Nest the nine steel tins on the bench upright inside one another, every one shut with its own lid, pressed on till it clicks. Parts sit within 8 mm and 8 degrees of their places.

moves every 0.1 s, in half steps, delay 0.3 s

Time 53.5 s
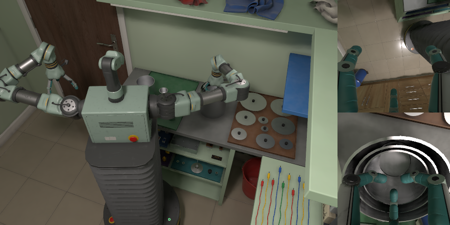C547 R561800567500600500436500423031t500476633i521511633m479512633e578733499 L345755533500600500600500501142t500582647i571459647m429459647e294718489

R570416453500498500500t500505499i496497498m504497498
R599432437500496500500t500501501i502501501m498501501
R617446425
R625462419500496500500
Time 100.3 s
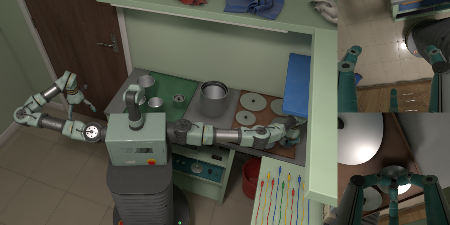C547 R659831494500600500519500402013t500486631i513507631m487507631e600769455 L362794526500600500600500502142t500582647i571459647m429459647e312757482

R379504593e500506502 Le500502504
R371494583t500506496i491495494e500504502
R363482571t500507496i490494493m511494493e500502500
R359468555t500508495i488493492m512494492e500498496
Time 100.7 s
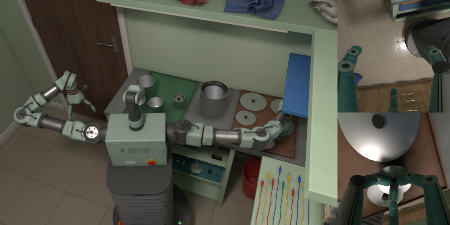C547 R646829506500600500519500402013t500486631i513507631m487507631e600769453 L362794526500600500600500502142t500582647i571459647m429459647e312757482

R360454541m513493491e500498498
R360442527t500509494e500498498
R362432517e500498504
R362428511
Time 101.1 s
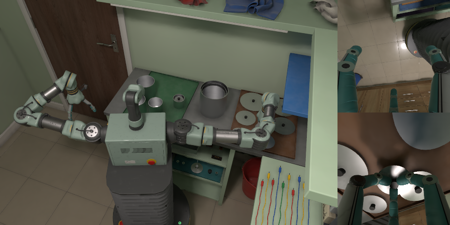C547 R626827519501600500519500402013t500486632i514507631m488507631e600770453 L362794526500600500600500502142t500582647i571459647m429459647e312758482

R364424507
R364424505
R364424503
R364426505
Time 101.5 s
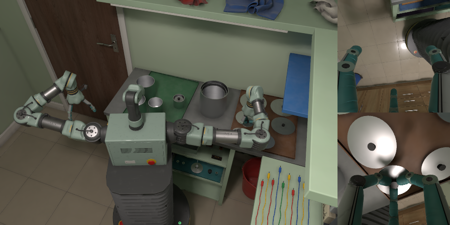C547 R605818522501600500518500402013t500486631i514507631m488507631e600769453 L362794526500600500600500502142t500582647i571459647m429459647e312758482

R362430509
R362434515
R360442521
R358452533
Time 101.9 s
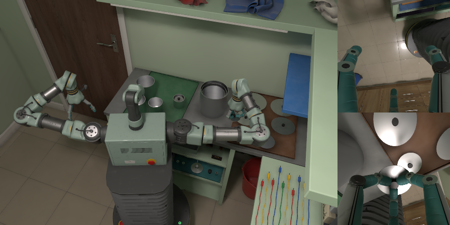C547 R583807523501600500518500402013t500486631i514507631m488507631e601768458 L362794526500600500600500502142t500582647i571459647m429459647e312758482

R358464543e477472644
R361480557
R367494567
R373510579
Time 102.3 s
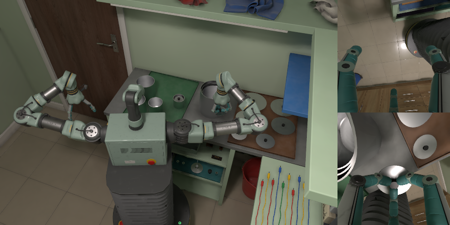C547 R562798527501600500518500402013t500486631i514507631m488507631e600765474 L362794526500600500600500502142t500582647i571459647m429459647e312758482

R381524589
R389536597
R397544601
R403550603
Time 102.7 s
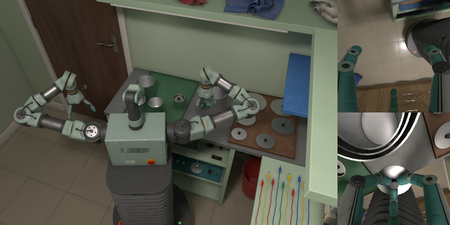C547 R541796537501600500519500402013t500486631i514507631m488507631e594761499 L362794526500600500600500502142t500582647i571459647m429459647e312758482

R407554605
R411556607
R415554605
R427544589
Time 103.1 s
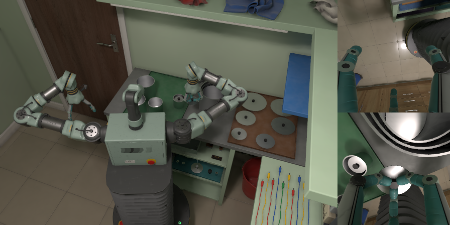C547 R524802552500600499518499402013t500486631i514507631m488507631e582763520 L362794526500600500600500502142t500582647i571459647m429459647e312758482

R443534569t500508495i487494491m512493491
R466518544
R484508522
Rt500506496i489495493m510494493
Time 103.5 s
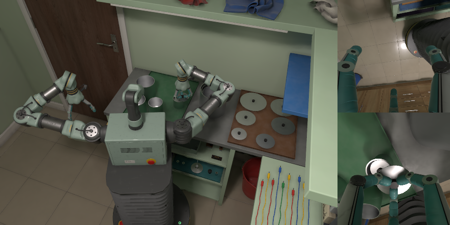C547 R510811569500600499518499402013t500486631i514507631m488507631e569768534 L362794526500600500600500502142t500582647i571459647m429459647e312758482

R500498500502500500500t500505498i491497495m508496495
hold
R500498498502500500500
Rt500505497
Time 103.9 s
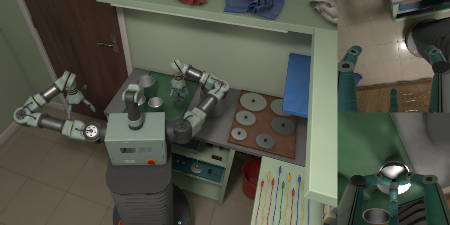C547 R505814575500600499519499402013t500486631i514507631m488507631e564769538 L362794526500600500600500502142t500582647i571459647m429459647e312758482

hold
R504504498
R506516498
R506526498
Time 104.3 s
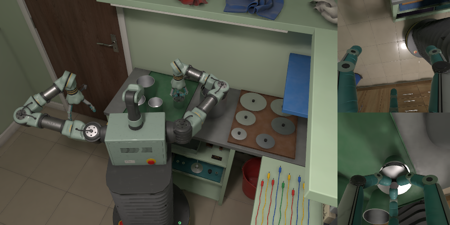C547 R505814575500600500519500402013t500486632i513508632m487507631e564769538 L362794526500600500600500502142t500582647i571459647m429459647e312758482

R506532498
R504534498
R502534498
R500528496
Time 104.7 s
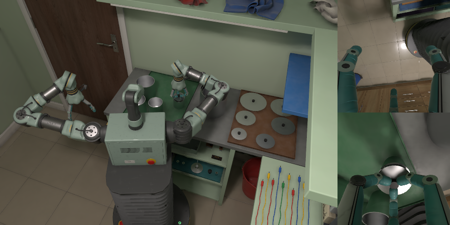C547 R506816575500600500518500402013t500486632i513508632m487507631e564770538 L362794526500600500600500502142t500582647i571459647m429459647e312758482

Rt500506497i491495495m509495494
Rt500507496i489494493m511494493
R502520498t500508496i488493493m512494493
Rt500508495i487493492m512493492
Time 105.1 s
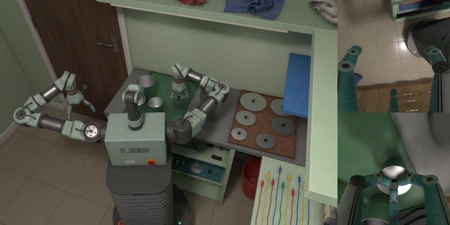C547 R506819575500600501518501402013t500486631i513508630m487507630e564773537 L361794525500600500600500502142t500582647i571459647m429459647e312758482

hold
R502518496t500506497i490495495m509495495
R502508496t500502499i496498499m503498499
R502498496t500499500i500500501m500500501
R502494498t500498501i502501501m498501501
R502492498t500497501m498502501
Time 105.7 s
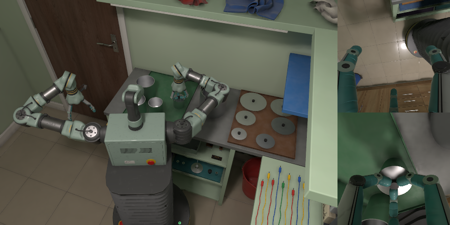C547 R506820575500600501518501402013t500486630i513508630m488507630e564773537 L361794526500600500600500502142t500582647i571459647m429459647e312758482

R502486498t500498500i502501500
R502482496t500500501i499500501m501500501
R502482496t500505499i494497498m506497498
Rt500508497i489494494m511494494
